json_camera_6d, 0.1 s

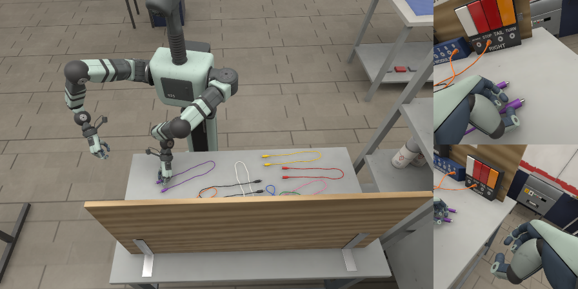R -513 46 1337, 45 51 73, 3 81 -59, 10, tips 14 24 91, 15 55 92, 5 37 63, -9 34 56. L -283 185 1408, -44 70 56, -47 -71 53, 5, tips 15 -27 91, 15 -52 92, 5 -36 62, -8 -33 55. Base. Camera 1247, -3 -59 -81
{"right": {"position": [-0.513, 0.046, 1.337], "rotation": [0.892, -0.287, -0.348, 0.031, 0.808, -0.588], "gripper": 0.010, "thumb": [0.014, 0.024, 0.091], "index": [0.015, 0.055, 0.092], "middle": [0.005, 0.037, 0.063], "ring": [-0.009, 0.034, 0.056]}, "left": {"position": [-0.283, 0.185, 1.408], "rotation": [-0.769, 0.031, -0.639, -0.466, -0.712, 0.526], "gripper": 0.005, "thumb": [0.015, -0.027, 0.091], "index": [0.015, -0.052, 0.092], "middle": [0.005, -0.036, 0.062], "ring": [-0.008, -0.033, 0.055]}, "base": [0.000, 0.000, 0.000]}

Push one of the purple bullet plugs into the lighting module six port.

{"right": {"position": [-0.513, 0.046, 1.337], "rotation": [0.892, -0.288, -0.348, 0.031, 0.808, -0.588], "gripper": 0.010, "thumb": [0.014, 0.023, 0.090], "index": [0.015, 0.055, 0.092], "middle": [0.005, 0.036, 0.063], "ring": [-0.009, 0.034, 0.056]}, "left": {"position": [-0.284, 0.188, 1.411], "rotation": [-0.769, 0.030, -0.639, -0.465, -0.712, 0.526], "gripper": 0.005, "thumb": [0.015, -0.026, 0.091], "index": [0.014, -0.052, 0.092], "middle": [0.005, -0.036, 0.062], "ring": [-0.009, -0.034, 0.055]}, "base": [0.000, 0.000, 0.000]}
